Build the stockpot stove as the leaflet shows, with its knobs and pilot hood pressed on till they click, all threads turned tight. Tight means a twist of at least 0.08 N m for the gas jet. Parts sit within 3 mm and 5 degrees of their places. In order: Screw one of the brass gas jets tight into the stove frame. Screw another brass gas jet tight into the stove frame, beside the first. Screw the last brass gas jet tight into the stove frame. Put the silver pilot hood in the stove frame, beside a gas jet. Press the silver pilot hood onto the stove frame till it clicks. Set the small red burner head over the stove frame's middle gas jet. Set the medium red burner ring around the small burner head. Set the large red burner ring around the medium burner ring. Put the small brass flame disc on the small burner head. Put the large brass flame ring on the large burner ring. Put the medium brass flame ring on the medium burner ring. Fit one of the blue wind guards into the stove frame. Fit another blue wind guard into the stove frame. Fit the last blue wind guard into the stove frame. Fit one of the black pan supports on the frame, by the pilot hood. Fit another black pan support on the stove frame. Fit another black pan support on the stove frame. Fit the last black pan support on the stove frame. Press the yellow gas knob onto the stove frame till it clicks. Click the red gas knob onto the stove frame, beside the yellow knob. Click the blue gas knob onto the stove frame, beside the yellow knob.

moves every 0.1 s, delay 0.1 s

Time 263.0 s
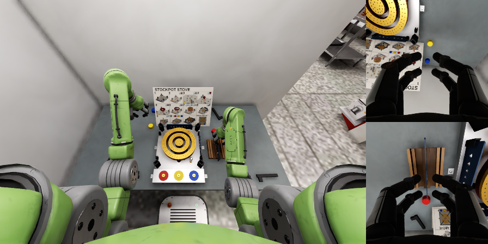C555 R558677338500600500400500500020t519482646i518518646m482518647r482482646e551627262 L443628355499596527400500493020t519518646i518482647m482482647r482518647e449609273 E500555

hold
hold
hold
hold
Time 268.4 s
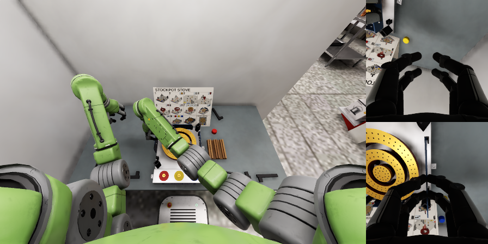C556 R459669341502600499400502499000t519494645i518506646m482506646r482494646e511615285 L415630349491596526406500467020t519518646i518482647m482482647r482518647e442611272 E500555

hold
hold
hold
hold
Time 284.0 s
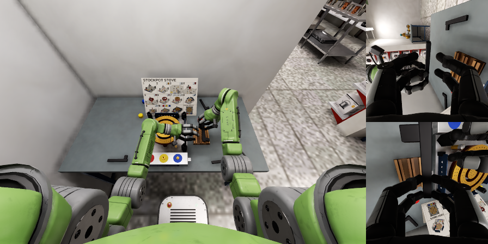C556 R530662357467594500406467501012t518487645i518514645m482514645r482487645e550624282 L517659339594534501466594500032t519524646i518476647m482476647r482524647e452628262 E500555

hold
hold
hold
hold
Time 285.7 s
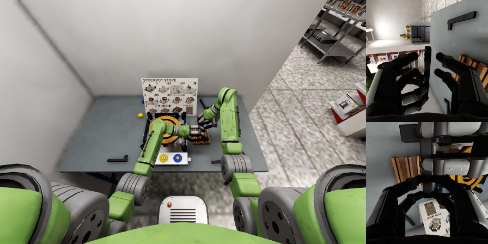C555 R530662357466594500406466500012t518487645i518514645m482514645r482487645e550623282 L528663340594534500466594501032t519524646i518476647m482476647r482524647e455629265 E500555

Lt500495500i500505500m500505500r500494500
Lt500495500i500505500m500505500r500495500
Rt500524487i500466479r500532481 Lt500495500i500505500m500505500r500494500
Lt500495500i500505500m500505500r500494500
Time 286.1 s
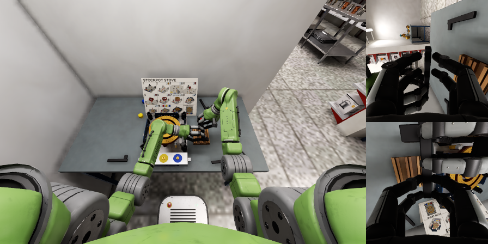C555 R530662357465594500406465500012t518487645i518514645m482514645r482487645e550623282 L528663340594534500466594501017t519516646i518483647m482483647r482516647e454629265 E500555

Lt500495500i500505500m500505500r500494500
Lt500501500i500505500m500505500r500494500
Lt500494497i500509496m500509496r500491496
Lt500482491i500526486m500526486r500474485
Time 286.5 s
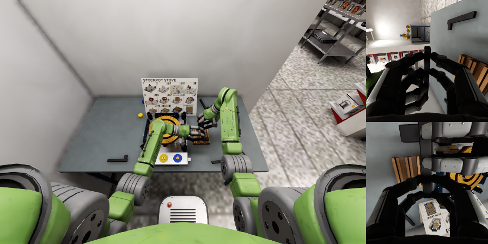C556 R530662357466594500406466500011t518486645i518514645m482514645r482487645e550623282 L528663340594534500466594501010t519513647i518488647m482487647r482512648e454629265 E500555

Lt500471483i500538474m500539473r500460471
Lt500469480i500541469m500542469r500457467
Lt500470481i500541470
Lr500458469
R500499499
hold
Rt500512495i500481492m500481492r500518493
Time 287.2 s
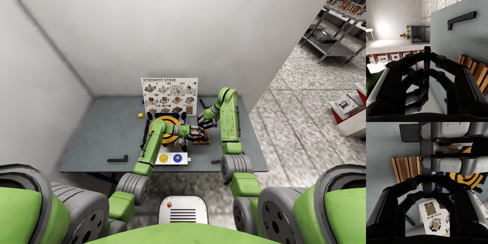C556 R530662357465594500406465500011t518487645i518514645m482514645r482487645e550623282 L528663340594534500466594501005t519510645i518489646m482489646r482510646e454629265 E500555

Rt500500501i500499500m500499500r500501500
Rt500499500i500501500m500501500r500499500
R500500499t500499500i500501500m500501500
Rt500499499i500501499m500501499r500499499
Rt500498499i500502499m500502499r500498499
Rt500493500i500507500m500507500r500492500
Rt500492501i500508501m500508501r500492501
Ri500506501m500506501
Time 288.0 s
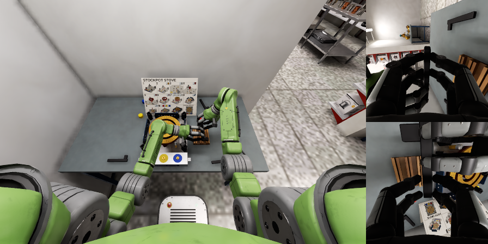C556 R530662357466594500406466500021t518482645i518519645m482519645r482482645e550623283 L528663340594534500466594501005t519510645i518489646m482489646r482510646e454629265 E500555

Rr500497501
R502491499
R507478499t500499500
R517464498502501496500r500499500
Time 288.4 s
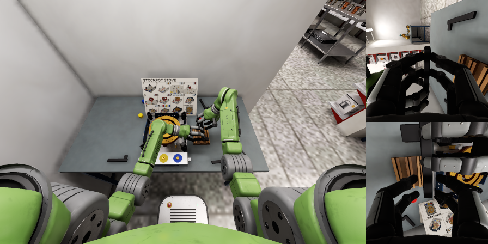C556 R530662357465594500406465500033t518476646i518524646m482524646r482476646e550622283 L528663340594534500466594501005t519510645i518489646m482489646r482510646e454629265 E500555

R528455496506503490500
R538450495511505484500 L497498498499499503500
R545449494514506480500 L493498497495498509500
R543454494514506480500 L487497497491495516500
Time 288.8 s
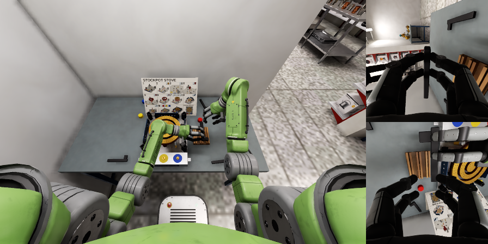C556 R541644357477597509403477501034t518475646i518525646m482525646r482475646e551615280 L527663340593536500464593500005t519510645i518489646m482489646r482510646e454629265 E500555

R534463495512505484500 L482496497487493522500
R522476497508504489500 L478496498486490526500
R510489499 L478497498486488528500
L478498498486487529500
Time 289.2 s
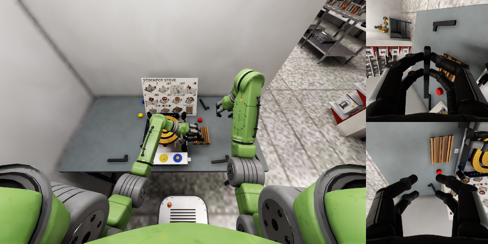C555 R556629356500596527400498507034t518475646i518525646m482525646r482475646e551611276 L520663340579561500440578481005t519510645i518489646m482489646r482510646e455625264 E500555

L478497498487486529500
L478498497489484529500
R500499498 L478501496491483529500
L479507496493482529500
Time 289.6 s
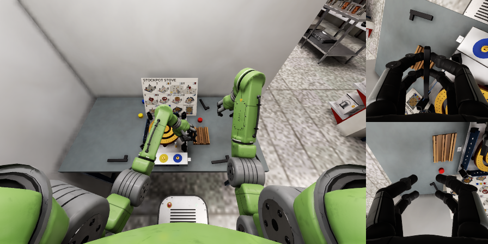C556 R557628356502596527400500507034t518475646i518525646m482525646r482475646e551611275 L510663339549587500422543455005t519510645i518489646m482489646r482510646e457617265 E500555

L479513496495482528500
Re499491493 L482515497497484525500
Re499491493 L485514498498488519500
L491509499500493512500
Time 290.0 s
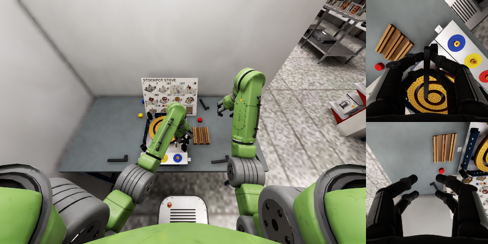C555 R557628356502596527400500507034t518475646i518525646m482525646r482475646e551611275 L501669338512599500426509433005t519510645i518489646m482489646r482510646e461613268 E500555

L495504498500497506500
hold
hold
hold
